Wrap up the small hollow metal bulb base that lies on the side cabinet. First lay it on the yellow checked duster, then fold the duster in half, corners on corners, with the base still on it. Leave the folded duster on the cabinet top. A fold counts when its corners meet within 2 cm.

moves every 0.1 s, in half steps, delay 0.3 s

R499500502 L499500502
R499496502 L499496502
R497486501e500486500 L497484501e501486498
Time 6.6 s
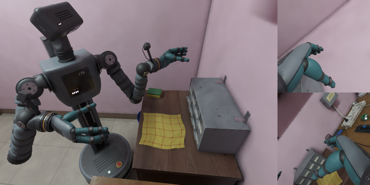C538 R461584329586511549548510413096t515488623i521606624m504606625r487607622l472604602e367631329 L550575415598495483483502402096t515512623i521394624m504394625r487393622l472396602e484641419

R497472501e499472502 L497470501e500472500
R497460501e500460500 L498460503e500462500
R498450503e506454494 L498452503e503456495
R499448502e507452493 L497448501e507452493
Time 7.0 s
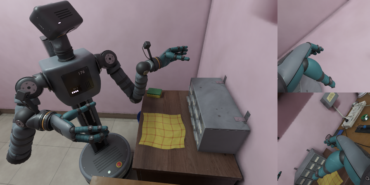C538 R461581329586511549548510413096t515488623i521606624m504606625r487607622l472604602e367628328 L550572415598495483483502402096t515512623i521394624m504394625r487393622l472396602e484637419

R499456502e504458498 L497454501e502456497
R499460502e499460502 L499460502e500460500
R497460501e499460502 L499460502e497460501
R497456501e500458500 L499458502e500458500
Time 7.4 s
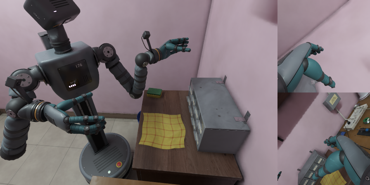C538 R461570329586511549548510413096t515488623i521606624m504606625r487607622l472604602e368618327 L550561415598495483483502402096t515512623i521394624m504394625r487393622l472396602e485627418

R499458502e500460500 L496458502e500460500
R499460502e502460501 L496458502e501460498
R496460502e502462501 L499460502e500460500
R496458502e500460500 L499460502e500460500
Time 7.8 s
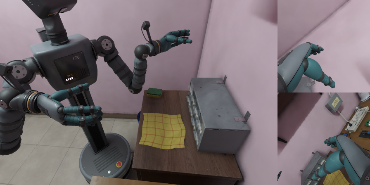C538 R461561329586511549548510413096t515488623i521606624m504606625r487607622l472604602e368609327 L550552415598495483483502402096t515512623i521394624m504394625r487393622l472396602e485618418

R499460502e500460500 L499460502e498460499
R499466502e497464505 L497464501e495464504
R499476502e493472510 L497476501e490472508
hold
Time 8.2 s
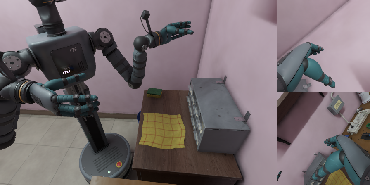C538 R461552329586511549548510413096t515488623i521606624m504606625r487607622l472604602e368600327 L550543415598495483483502402096t515512623i521394624m504394625r487393622l472396602e485609418

hold
hold
hold
hold
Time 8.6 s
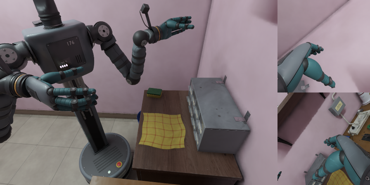C538 R461549329586511549548510413096t515488623i521606624m504606625r487607622l472604602e367596329 L550541415598495483483502402096t515512623i521394624m504394625r487393622l472396602e483606420

R496498502
Lr500502500
Li501500500m501500500r500520501l501508504
Li502500500m502500500r501551487l503537506
Li502500500r502562457l507561486
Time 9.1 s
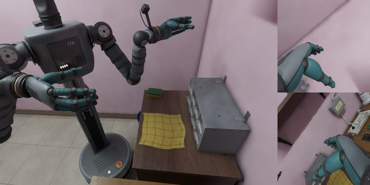C538 R461549329586511549548510413096t515488623i521606624m504606625r487607622l472604602e367596329 L550541415598495483483502402096t515512623i521394624m504394625r487393622l472396602e484606419

Lr502541448l506552460
Ll504525456
Ll501504474
hold
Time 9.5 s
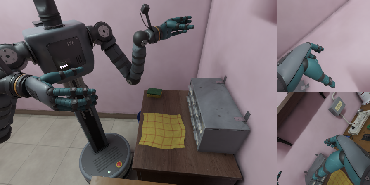C538 R461549329586511549548510413096t515488623i521606624m504606625r487607622l472604602e367596329 L550540415598495483483502402096t515512623i523395624m506394625r488447606l475436607e484606419

L498502503t500498501i500506501m500503500r500500497l500499495
L502514511504504505500t500492501i500511501m500508500
L507532519508510510500t500489501i501514501m500512500
L512554529513514516500t500488501i501512500m500512500
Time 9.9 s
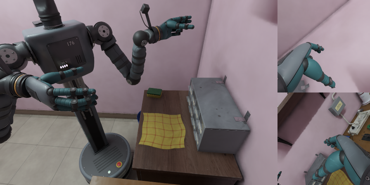C538 R461549329586511549548510413096t515488623i521606624m504606625r487607622l472604602e367596329 L550541415598495483483502402096t515512623i523395624m506394625r490460569l479462563e483606420

L515570539516518523500t500488500i500511500m500512500e464524572
L517576540518520524500t500488500i500511500m500512500e460518582
L518578541518520524500t500488500i500511500m500512500e457512582
L518578541518520524500t500488500i500505500m501512500e458506578
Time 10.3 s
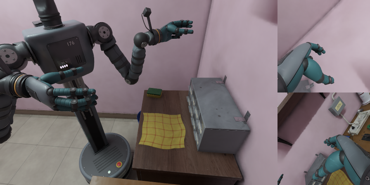C538 R461549329586511549548510413096t515488623i521606624m504606625r487607622l472604602e367596329 L552550419596506474474507404075t515499625i524412626m506408625r490460567l478461560e478610431

L519578539517522525500t500491500i500505500m501505500e460498574
L518578538517522525500t500497500m500504500e464490572
L518578538518520524500t500502500i500501500m500501500e469484568
L521578538519520525500t500495499i500503499m500505499r500499499e476480566
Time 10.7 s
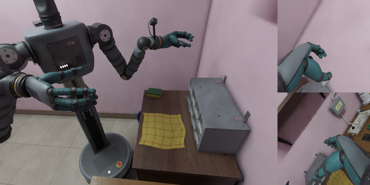C538 R461549329586511549548510413096t515488623i521606624m504606625r487607622l472604602e367596329 L557569427588528462457514411047t515484625i524422626m506423625r490460567l478461560e468612449

L521578538519520525500t500498500i500501500m500501500e483474561
L521578538518520524500t500495500i500503500m500502500r500500499e487470559
L519580537517520525500t500501500i500499500m500499500r500500501
L519578537517522525500i500499500m500499500
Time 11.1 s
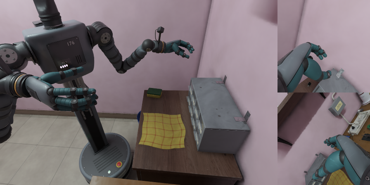C538 R461549329586511549548510413096t515488623i521606624m504606625r487607622l472604602e367596329 L561587435574549454440516421040t515481624i524426625m507426625r490460566l478461560e462607464

L521578538518522524500
L520580535519520525500
L519580532518520524500e530460534
L523580527517518521500r500500499e537462527
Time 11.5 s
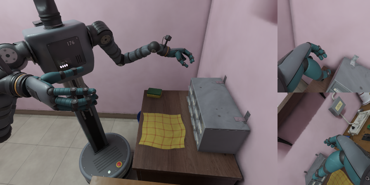C538 R461549329586511549548510413096t515488623i521606624m504606625r487607622l472604602e367596329 L565606443555568451426513434040t515481624i524426625m506426625r490460567l478461560e462600475

L523582523517516518500
L522582510509510511500
L520576499
L514556490
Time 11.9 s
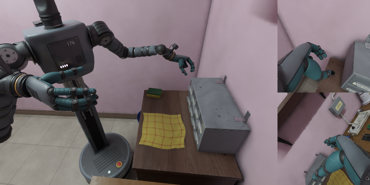C538 R461549329586511549548510413096t515488623i521606624m504606625r487607622l472604602e367596329 L570625450535582455415507448041t515481624i524426625m506426625r490460566l478461560e470592481

L509534487
L504516491
hold
hold
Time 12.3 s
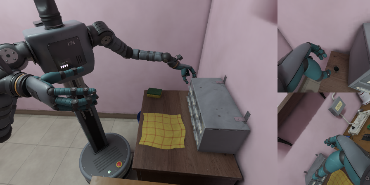C538 R461549329586511549548510413096t515488623i521606624m504606625r487607622l472604602e367596329 L575640450530584456413505451040t515481624i524426625m506426625r490460566l478461560e474595476

hold
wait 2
L494498501
L494496501
hold
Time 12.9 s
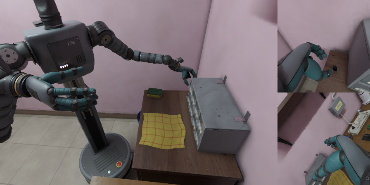C538 R461549329586511549548510413096t515488623i521606624m504606625r487607622l472604602e367596329 L575641449531584456413506450040t515481624i524426625m506426625r490460566l478461560e474595476

hold
hold
L499512490t500499500i500501500
L500526478t500494500i500503500m500503500r500500499l501500499
L502532475t500499500i500501500m500501500r500500501l501500500
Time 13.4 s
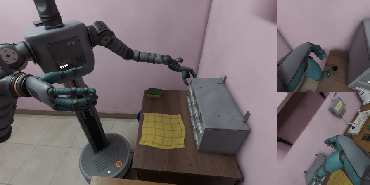C538 R461549329586511549548510413096t515488623i521606624m504606625r487607622l472604602e367596329 L575641449531584456413506450040t515481624i524426625m506426625r490460566l478461560e474595476

L504532476t500495500i500503500m500503500r500500499l500500499
L505532482t500501500i499500500m500501500r500500501l500500501
L506530484i499500500
L507524486i500499500m500499500
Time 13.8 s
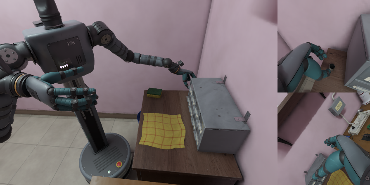C538 R461549329586511549548510413096t515488623i521606624m504606625r487607622l472604602e367596329 L576647445531584456413506450036t515478624i524428625m506427625r490460566l479461559e475599471

L506520487
L502510494
L498502499
hold
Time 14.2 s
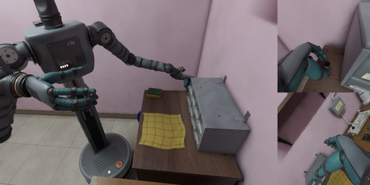C538 R461549329586511549548510413096t515488623i521606624m504606625r487607622l472604602e367596329 L577653441531584456413506450036t515478624i523428625m506428625r490460567l479461560e477601466

Lt500495500i500505500m500505500
hold
Li500505500m500505500
Lt500497500i500505500m500505500
Lt500497500i500505500m500505500
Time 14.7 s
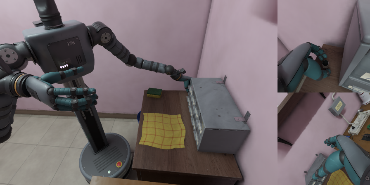C538 R461549329586511549548510413096t515488623i521606624m504606625r487607622l472604602e367596329 L578654440531584456413506450031t515476624i524430625m506430625r490460567l479461560e478601465

Lt500497500i500505500m500505500
Lt500496500i500505500m500505500
Lt500496500i500505500m500505500
Lt499500500i500502500m500501500
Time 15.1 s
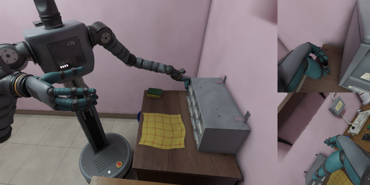C538 R461549329586511549548510413096t515488623i521606624m504606625r487607622l472604602e367596329 L578654440531584456413506450021t515472624i524437625m506436625r490460567l479461560e478601465

Lt500496499i500502499m500501499r500500499l500500499
Lt500492497i499503498m500502498r500500497l500500497
Lt501492498l501500497
Lt500492498i499504499m500504498r500500497
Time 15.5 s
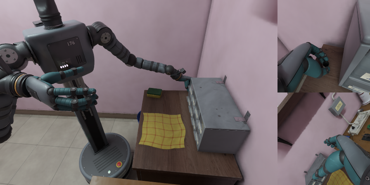C538 R461549329586511549548510413096t515488623i521606624m504606625r487607622l472604602e367596329 L578654440531584456413506450017t515471625i524440626m507439626r490460567l479461560e478601465

Lt500494499m499505499r500500497l501499498
Lr500500497l500500498
Lr500500497l500500498
Lt500493498r500500497l500500498
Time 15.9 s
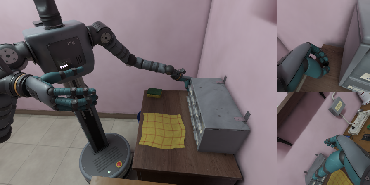C538 R461549329586511549548510413096t515488623i521606624m504606625r487607622l472604602e367596329 L578654440531584456413506450015t516469624i524440625m507439625r490460563l479460557e478601465

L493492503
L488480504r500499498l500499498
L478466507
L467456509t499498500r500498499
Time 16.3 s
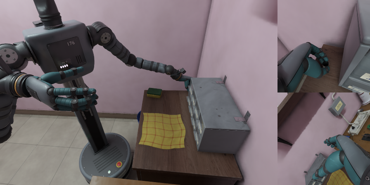C538 R461549329586511549548510413096t515488623i521606624m504606625r487607622l472604602e367596329 L578654440531584456413506450014t516469624i523441625m506439626r490460559l479460554e477601466

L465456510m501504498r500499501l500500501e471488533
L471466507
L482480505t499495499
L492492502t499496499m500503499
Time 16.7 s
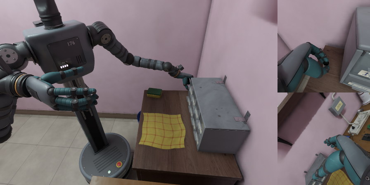C538 R461549329586511549548510413096t515488623i521606624m504606625r487607622l472604602e367596329 L572647442531584456413506450012t516469624i523443624m506440626r490459558l478459553e471600472

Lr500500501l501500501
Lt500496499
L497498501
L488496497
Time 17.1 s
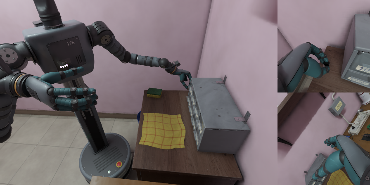C538 R461549329586511549548510413096t515488623i521606624m504606625r487607622l472604602e367596329 L569643443531584456413506450013t515469624i523444624m507440625r490458559l478459554e469599474

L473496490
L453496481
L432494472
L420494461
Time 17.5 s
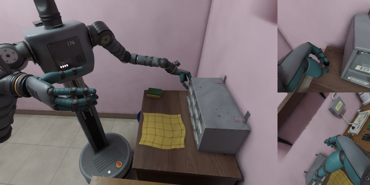C538 R461549329586511549548510413096t515488623i521606624m504606625r487607622l472604602e367596329 L568643443531584456413506450013t515469624i523444624m507440625r490458560l479459554e467600474

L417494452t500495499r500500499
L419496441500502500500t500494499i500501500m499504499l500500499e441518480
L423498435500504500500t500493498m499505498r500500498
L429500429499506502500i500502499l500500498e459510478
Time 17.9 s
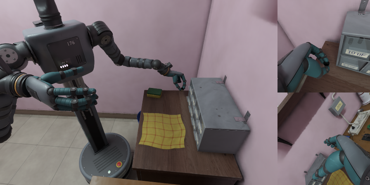C538 R461549329586511549548510413096t515488623i521606624m504606625r487607622l472604602e367596329 L555642437531584456414506450013t515469624i523444624m507440625r490458560l479459554e457603472

L436500424499506502500t500495499i500502500r499499499e480502494
L438502423500506500500t499496499e495498504
L438504423500506500500l500500501e498502496
L437504422499506502500m500504499r500500501e501506488
